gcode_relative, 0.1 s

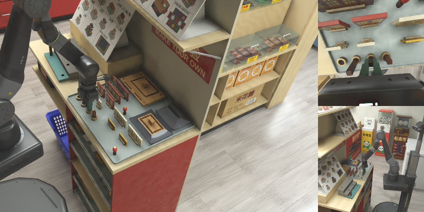R 433 -84 44, 0 -1 -100, -21 -98 1, 12. Base. Camera -240 -1009 1179, 57 44 -69, 70 -70 12

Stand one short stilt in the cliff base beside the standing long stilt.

G91 G1 X0.0 Y0.0 Z4.7 A0.0 B0.0 C0.0 S0.0
